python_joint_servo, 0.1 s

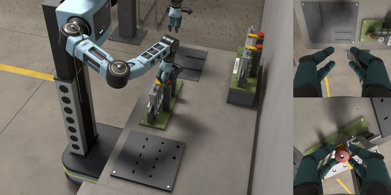R joints 72 25 -80 94 -106 94 6, 467 -60 195, 0 -1 -100, -49 -87 1, 28, tips 19 -22 131, 19 22 131, -19 22 131, -19 -22 131. L joints 77 79 -75 120 -91 93 -48, 400 322 264, 0 0 -100, 0 -100 0, 33, tips 19 24 131, 19 -25 131, -19 -24 131, -19 24 131. Torso joints 809. Base. Camera 779 -1359 1319, -23 70 -68, 95 31 0
right.servo_j([1.262, 0.441, -1.395, 1.639, -1.853, 1.633, 0.110])
right.gripper.move(0.028)
right.move_thumb(0.019, -0.022, 0.131)
right.move_index(0.019, 0.022, 0.131)
right.move_middle(-0.019, 0.022, 0.131)
right.move_ring(-0.019, -0.022, 0.131)
left.servo_j([1.338, 1.370, -1.306, 2.099, -1.593, 1.628, -0.846])
left.gripper.move(0.033)
left.move_thumb(0.019, 0.024, 0.131)
left.move_index(0.019, -0.025, 0.131)
left.move_middle(-0.019, -0.024, 0.131)
left.move_ring(-0.019, 0.024, 0.131)
torso.move(0.809)
base.move(0.000, 0.000, 0.000)

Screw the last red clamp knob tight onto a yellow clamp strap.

right.servo_j([1.300, 0.454, -1.442, 1.644, -1.814, 1.594, -0.599])
right.move_middle(-0.019, 0.023, 0.131)
left.gripper.move(0.032)
left.move_middle(-0.019, -0.024, 0.130)
left.move_ring(-0.019, 0.023, 0.131)
